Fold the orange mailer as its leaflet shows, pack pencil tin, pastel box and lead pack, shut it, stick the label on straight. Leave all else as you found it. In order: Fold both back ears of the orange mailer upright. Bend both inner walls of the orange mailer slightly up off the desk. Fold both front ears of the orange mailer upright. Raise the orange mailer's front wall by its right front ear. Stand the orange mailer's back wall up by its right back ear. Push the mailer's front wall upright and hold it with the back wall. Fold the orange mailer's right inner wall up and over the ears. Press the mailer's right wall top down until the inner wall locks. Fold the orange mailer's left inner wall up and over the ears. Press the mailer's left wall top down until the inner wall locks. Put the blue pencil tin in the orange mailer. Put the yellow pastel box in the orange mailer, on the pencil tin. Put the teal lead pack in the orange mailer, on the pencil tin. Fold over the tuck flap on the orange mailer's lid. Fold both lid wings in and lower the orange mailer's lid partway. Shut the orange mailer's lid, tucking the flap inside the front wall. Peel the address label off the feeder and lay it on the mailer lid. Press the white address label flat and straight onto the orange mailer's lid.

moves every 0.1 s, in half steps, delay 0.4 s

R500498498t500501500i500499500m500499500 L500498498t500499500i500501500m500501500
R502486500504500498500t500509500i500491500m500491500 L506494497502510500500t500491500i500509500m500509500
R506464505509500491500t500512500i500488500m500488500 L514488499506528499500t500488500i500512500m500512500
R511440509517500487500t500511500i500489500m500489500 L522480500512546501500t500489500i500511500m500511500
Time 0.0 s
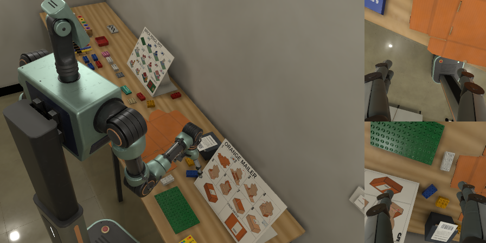C544 R527814500500600500423500564126t500425646i512574647m488574647e476763439 L404811579500600500577500436126t500575645i512426647m488426647e347755524

R513422513521500482500t500508499i500490499m500490499 L530474501514562501500t500492500i500511500m500511500
R517412515524500480500t500506500i500489500m500489500 L534470501516570501500t500493500i500511500m500511500
R517410517524500480500t500506500i500489500m500489500 L534470501516572501500t500494500i500511500m500511500
R515420515522500480500t500506500i500488500m500488500 L536470501516574503500t500494500i500511500m500511500
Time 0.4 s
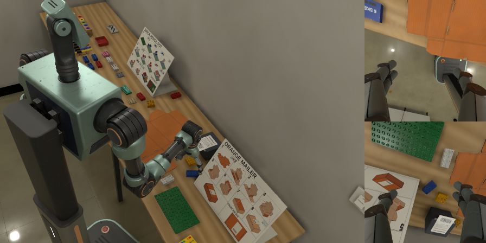C544 R528808501504600504423500564111t500435646i512563647m488563647e475763439 L406810579500600503567502425112t500565646i512436647m488436647e348756523

R511436511517500485500t500507500i500489500m500489500 L536470501516574503500t500494500i500511500m500511500
R507460507511500491500t500508500i500489500m500489500 L534472501516574503500t500493500i500511500m500511500
R504482504t500508500i500488500m500488500 L532472503516574503500t500492500i500511500m500511500
Rt500509500i500488500m500488500 L532472503516574505500t500491500i500512500m500512500
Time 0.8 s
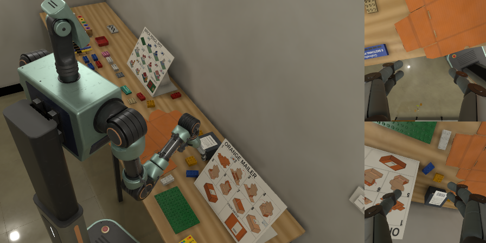C544 R532790505519596522424500564091t500443646i512551647m488551647e474763436 L414804580504599514520513403091t500557646i512449647m488449647e354759519

Rt500509500i500488500m500488500 L530474501517574507500t500491500i500512500m500512500
Rt500509500i500488500m500488500 L530476501517574509500t500491500i500512500m500512500
Rt500511500i500487500m500487500 L528476502517572511500t500490500i500513500m500513500
Rt500512500i500494500m500494500 L528476502517572513500t500489500i500511500m500511500
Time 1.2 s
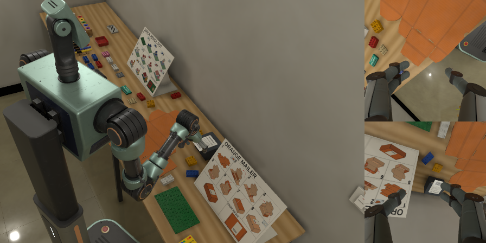C544 R533783507524593529424500564068t500452646i512537647m488537647e474763435 L422798581511597522466524409070t500548646i512462647m488462647e359761515

Rt500512500i500494500m500494500 L526476502515572513500t500488500i500506500m500506500
Rt500513500i500496500m500496500 L526478502517572515500t500487499i500504499m500504499
R498498498t500502499i500498499m500498499 L524478502517572517500t500493499
Rt500510497i500491497m500491497 L522478502517570517500t500491497i500508497m500508497
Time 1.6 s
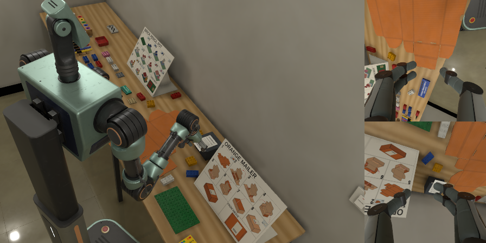C544 R534783507524593528424500564042t500464646i512523647m488523647e474763435 L428793582517595525422529444044t500537646i512476647m488476647e364762514

Rt500505500i500499500m500499500 L524480502520572518500t500496500i500501500m500501500
Rt500509498i500495499m500495499 L524480500520572518500t500496501
Rt500515494i500490496m500490496 L524480500520570518500t500500501i500499501m500499501
Rt500500501i500502501m500502501 L520482500517562515500t500490496i500508497m500508497
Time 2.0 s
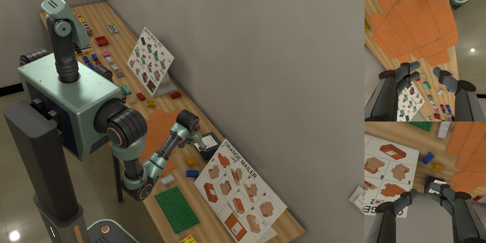C544 R533783507524593528424500564027t500475645i512519646m488519646e474763435 L434788583521594527403523496026t500524645i512482646m488482646e371763514

L514486501513550511500t500499500i500499500m500499500
Ri500508503m500508503 L508490501509532507500i500497501m500497501
R498498498
hold
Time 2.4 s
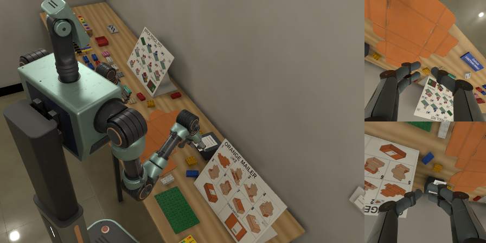C544 R533783507524593528424500564005t500488642i512510644m488510644e474763435 L440784584523593528413507548020t500520645i512483646m488483646e379763513

hold
hold
hold
L498498498
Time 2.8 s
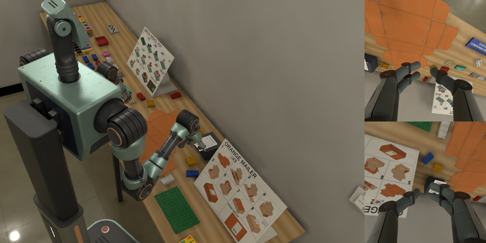C544 R533783507524593528424500564019t500482646i512518647m488518647e474763435 L442783584524593528423500564019t500519645i512482646m488482646e381763513

R498496498 L496496496
hold
L498498498
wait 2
B499504498
B498514494
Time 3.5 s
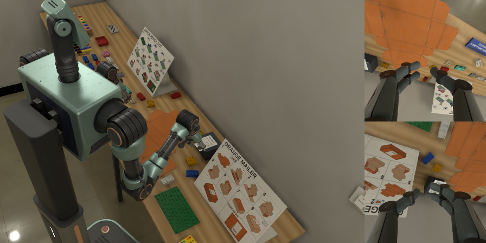C544 R533782507524593528424500564019t500481646i512518647m488518647e474763435 L441783584524593529423500564020t500519645i512482647m488482647e381763513

R496498498 B496527488
B494539482
B493550477
B492558474
B491561473
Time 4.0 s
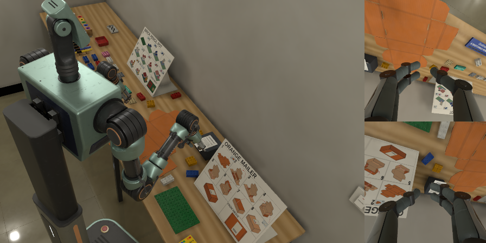C544 R533783507524593528424499565019t500481646i512518647m488518647e471763436 L441782584524593529424500565020t500519645i512482647m488482647e379763515

B491561472
B492557473
B494550477
B495541481
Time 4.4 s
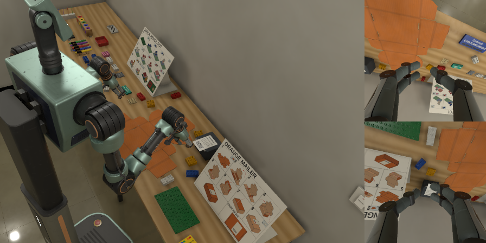C544 R517782510526593527428500570019t500481646i512518647m488518647e452763444 L431783594526593527428500570020t500519645i512482647m488482647e365763528

B496531486
B497517492
hold
hold
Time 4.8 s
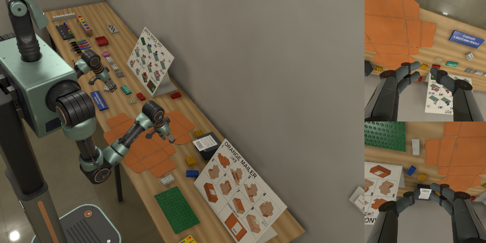C544 R499782516528593524434500575019t500481646i512518647m488518647e430763454 L420783606529593524434501575020t500519645i512482647m488482647e350763545

hold
hold
hold
hold
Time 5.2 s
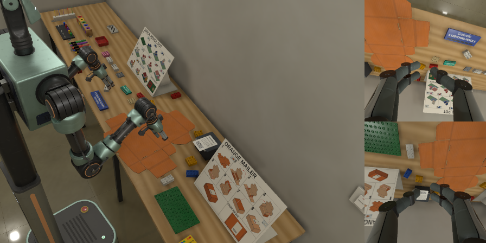C544 R493782518529593523436500577019t500481646i512518647m488518647e423763458 L417783611529593523436501577020t500519645i512482647m488482647e345763551

hold
hold
hold
hold
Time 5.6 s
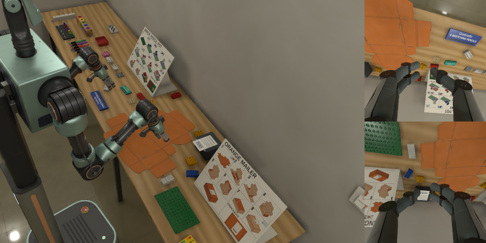C544 R495783517529593524436500577019t500481646i512518647m488518647e423763458 L418783610529593524436500577020t500519645i512482647m488482647e345763551

R498500498 L498500498
R498508500e500510500 L498508500e500510500
R498522500e502524502 L498522500e502524502
R498536498e500538502 L498536498e500538502
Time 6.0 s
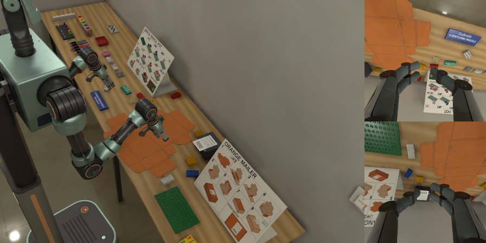C544 R494783518529593524436500577019t500481646i512518647m488518647e423763458 L418783610529593524436500577020t500519645i512482647m488482647e345763551

R500546498e500542500 L500546498e498542498
R500550498e498542498 L500552498e498542496
R498546498e498542498 L498546498e498542498
R498540498e500542500 L496538498e500542502
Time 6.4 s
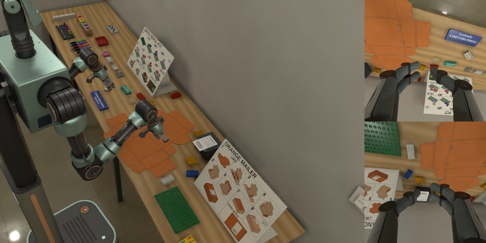C544 R494785518529593524436500577019t500481646i512518647m488518647e423766458 L418785610529593524436500577020t500519645i512482647m488482647e345766551

R498538498e502542502 L498536498e502542502
R498540500e500542502 L498542500e502542502
R498538500e500540502 L500540500e500540502
R498536498e502540502 L498536498e502540502
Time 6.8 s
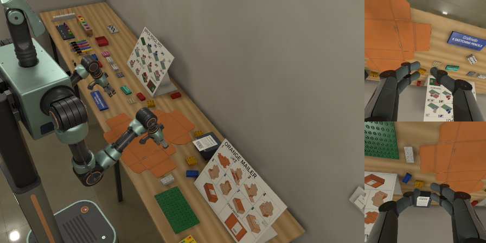C544 R494796518529593524436500577019t500481646i512518647m488518647e422775457 L418796610529593524436500577020t500519645i512482647m488482647e345775551

R498536498e502540500 L498536498e502540500
R500538498e502540502 L498538498e502540500
R500536498e502540502 L498536498e502540502
R498530498e504542504 L500530498e504542504
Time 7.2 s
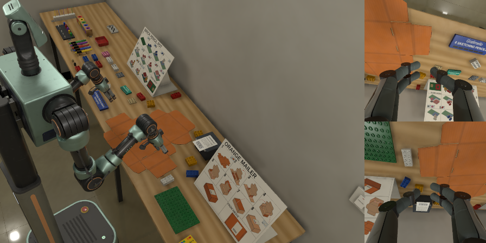C544 R494805518529593524436500577019t500481646i512518647m488518647e422784458 L418805610529593524436500577020t500519645i512482647m488482647e344784551

R498514500e504528504 L500516500e506528505
hold
hold
R498500498 L498498498
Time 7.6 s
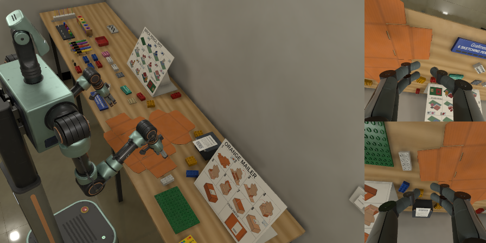C544 R494814517529593524436500577019t500481646i512518647m488518647e422793457 L418814610529593524436500577020t500519645i512482647m488482647e345793551

hold
hold
R507508515503498508500 L516508503492502499500
R515520533507496515500 L537520507484504495500
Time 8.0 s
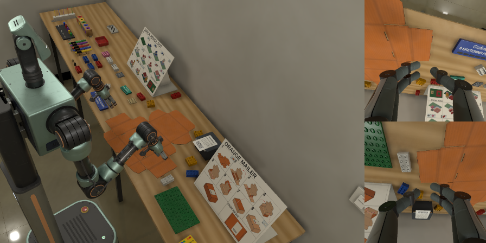C544 R494815518529593524436500577019t500481646i512518647m488518647e423796458 L418816610529593524436500577020t500519645i512482647m488482647e345796551

R524532552510494523500 L557530511475506494500
R530538566513492529500 L571538514469508493500
R530540570514492529500 L573540514467508493500
R528540568516492529500 L573540512467508493500
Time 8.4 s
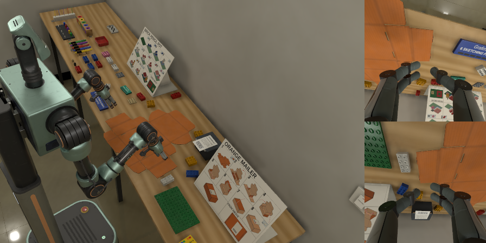C544 R494816519527593525436498577019t500481646i512518647m488518647e424796458 L419816610529593522437502577020t500519645i512482647m488482647e346796553

R528538566517492531500 L573538512467508493500
R529538564514492529500 L571538514469508491500
R525532556512494523500 L559532511475506492500
R518524543509496517500 L543524508482504496500
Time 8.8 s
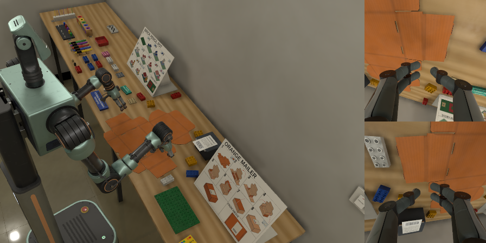C544 R500825533506594533434479572019t500481646i512518647m488518647e438793464 L434825613534594499441522578020t500519645i512482647m488482647e354793565

R506512522505498510500 L522512502490502497500
hold
hold
hold
